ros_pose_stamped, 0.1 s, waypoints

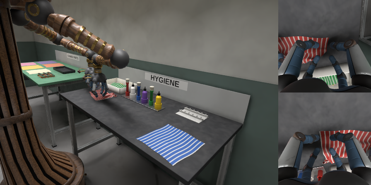R 481 -80 50, 0 0 -100, 87 49 0, 56, tips 0 -38 179, 38 0 179, 0 38 179, -37 0 179. L 539 121 60, 1 0 -100, -49 87 -1, 56, tips 0 38 179, 38 0 179, 0 -38 179, -38 0 179. Base. Camera -206 -1243 529, 66 67 -33, 72 -70 2
right_pose: {position: {x: 0.4805, y: -0.0804, z: 0.0504}, orientation: {x: -0.506, y: -0.863, z: 0.000, w: 0.000}}
right_gripper: {position: 0.0562}
right_thumb: {thumb_x: 0.0000, thumb_y: -0.0382, thumb_z: 0.1793}
right_index: {index_x: 0.0375, index_y: 0.0001, index_z: 0.1789}
right_middle: {middle_x: 0.0002, middle_y: 0.0376, middle_z: 0.1787}
right_ring: {ring_x: -0.0374, ring_y: -0.0003, ring_z: 0.1788}
left_pose: {position: {x: 0.5389, y: 0.1210, z: 0.0604}, orientation: {x: -0.253, y: 0.967, z: -0.003, w: 0.002}}
left_gripper: {position: 0.0561}
left_thumb: {thumb_x: 0.0000, thumb_y: 0.0379, thumb_z: 0.1789}
left_index: {index_x: 0.0384, index_y: -0.0001, index_z: 0.1792}
left_middle: {middle_x: 0.0002, middle_y: -0.0378, middle_z: 0.1790}
left_ring: {ring_x: -0.0380, ring_y: -0.0004, ring_z: 0.1786}
base: {forward: 0.0000, left: 0.0000, turn_left: 0.000}

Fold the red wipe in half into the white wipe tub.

right_pose: {position: {x: 0.4815, y: -0.0815, z: 0.0461}, orientation: {x: -0.506, y: -0.863, z: 0.000, w: 0.001}}
right_gripper: {position: 0.0566}
right_thumb: {thumb_x: 0.0000, thumb_y: -0.0380, thumb_z: 0.1792}
right_index: {index_x: 0.0374, index_y: 0.0001, index_z: 0.1789}
right_middle: {middle_x: 0.0002, middle_y: 0.0380, middle_z: 0.1788}
right_ring: {ring_x: -0.0381, ring_y: -0.0004, ring_z: 0.1793}
left_pose: {position: {x: 0.5400, y: 0.1210, z: 0.0586}, orientation: {x: -0.253, y: 0.967, z: -0.002, w: 0.002}}
left_gripper: {position: 0.0562}
left_thumb: {thumb_x: 0.0000, thumb_y: 0.0392, thumb_z: 0.1791}
left_index: {index_x: 0.0387, index_y: 0.0000, index_z: 0.1790}
left_middle: {middle_x: -0.0002, middle_y: -0.0377, middle_z: 0.1793}
left_ring: {ring_x: -0.0381, ring_y: -0.0003, ring_z: 0.1786}
base: {forward: 0.0000, left: 0.0001, turn_left: 0.001}
